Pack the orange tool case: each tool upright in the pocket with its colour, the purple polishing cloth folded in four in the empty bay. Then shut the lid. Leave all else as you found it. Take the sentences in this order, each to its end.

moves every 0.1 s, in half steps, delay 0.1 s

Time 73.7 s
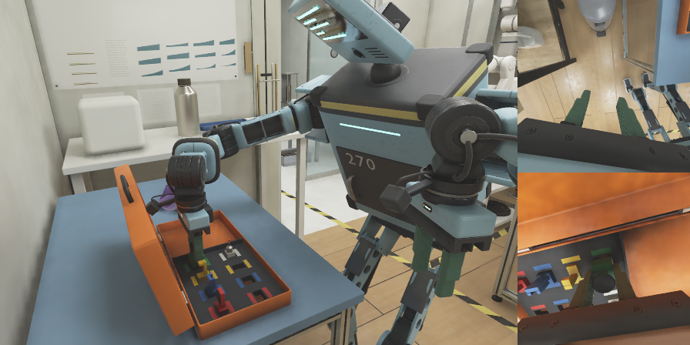C520 R459612413500600500456500590031e469562489 L558577342500600500489500599044e632533322

hold
R500502500500498500500
R500506500
R500508500
R500506500
R500506500
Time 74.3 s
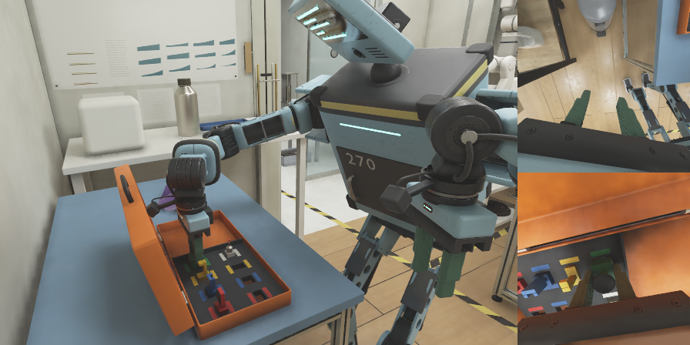C520 R459613413500600500455500589031e469562489 L558577342500600500489500599044e632533322

R500508500
R500510500
R500510500
R500510500
R500510500
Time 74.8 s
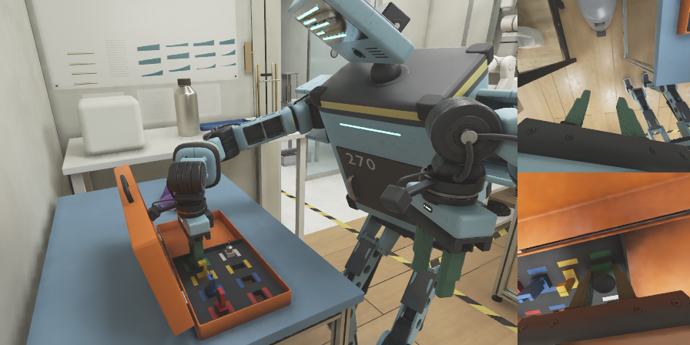C520 R459616413500600500455500589031e470563489 L558577342500600500489500599044e632533322

hold
hold
R500502500
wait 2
R500502500500500500510
hold
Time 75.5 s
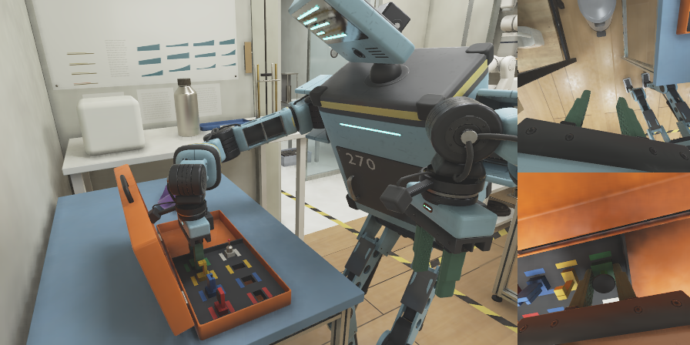C520 R459617413500600500455500590031e470564489 L558577342500600500489500599044e632533322

hold
hold
R500486502
R498464502
R498438500
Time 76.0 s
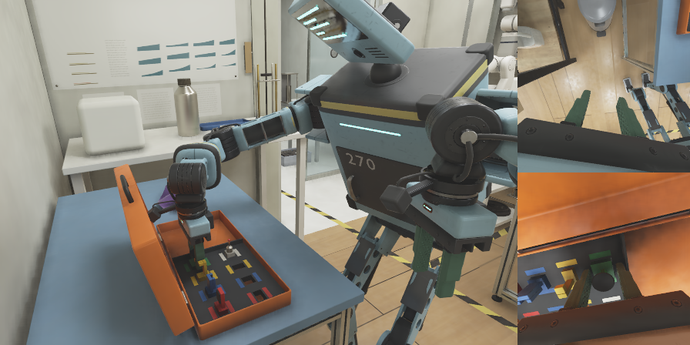C520 R459615413500600500455500590041e470564489 L558577342500600500489500599044e632533322

R500414498
R497414518500502500500
R490436551500506500500e485464545
R482466581502506500503e486480575
R479488597502506500500e493498592
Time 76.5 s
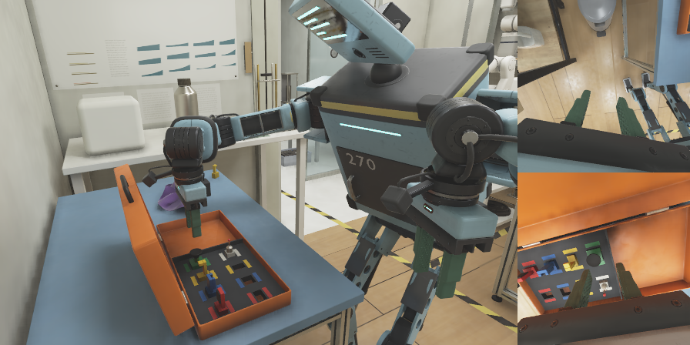C520 R457596420500600500458500591041e467555494 L558577342500600500489500599044e632533322

R478504601500506498500e499502598
R478506603
R478506603500504500500
R478504603502506500500
R478506603502506500500
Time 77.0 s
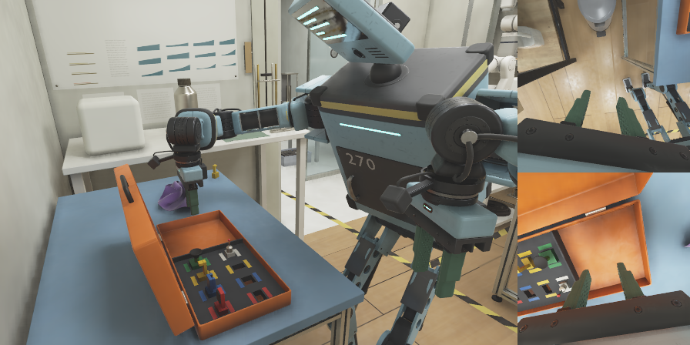C520 R452597448500600500462500593044e467555520 L558577342500600500489500599044e632533322

R478506605500506500500
R478506605500506498500
R478504603
R478504601502504500503
R478506603502506500500
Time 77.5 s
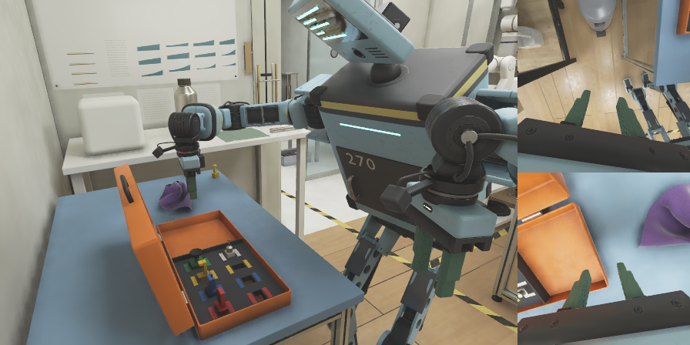C520 R446598476500600500466500594044e475552544 L558577342500600500489500599044e632533322

R478506605500506500500
R478506603500506500500
R478504603500506500500
R478504603500504500500
R478504603500504500500
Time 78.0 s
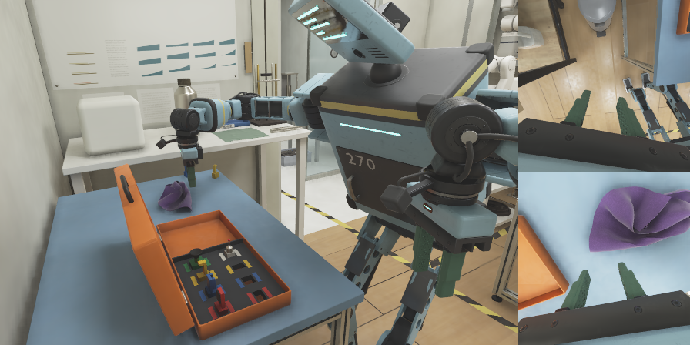C520 R440600504500600500472500596047e487546562 L558577342500600500489500599044e632533322

R478504603502506500500
R478506603502506500500
R478506603500506500500
R478504603500506500503
R478504605e527490520
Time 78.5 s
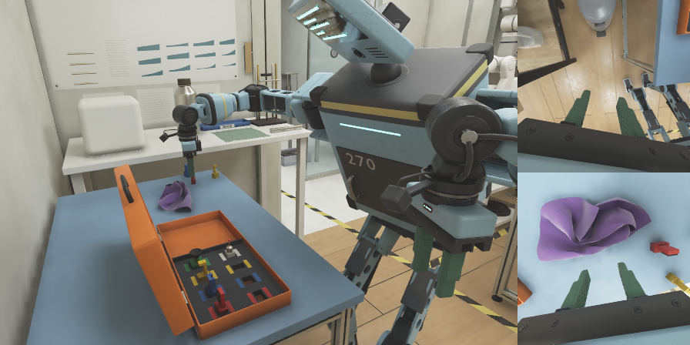C520 R434601532500600500476500597047e498539572 L558577342500600500489500599044e632533322

R480506603500504500500
R479506599500506500500
R484506585502506500500
R487502563
R491500537
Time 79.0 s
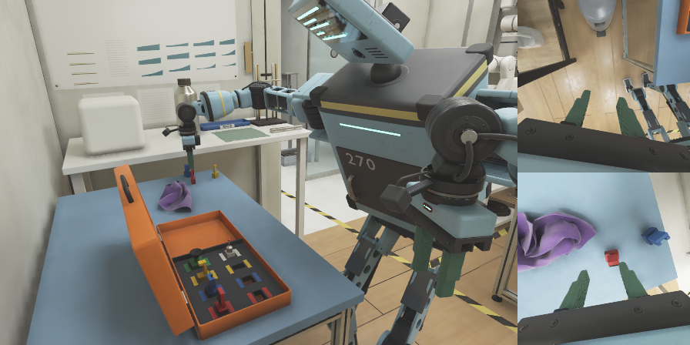C520 R429602557500600500481500598050e503536576 L558577342500600500489500599044e632533322

R495500516
hold
hold
hold
R504524498500504500500
R504546496500506500500
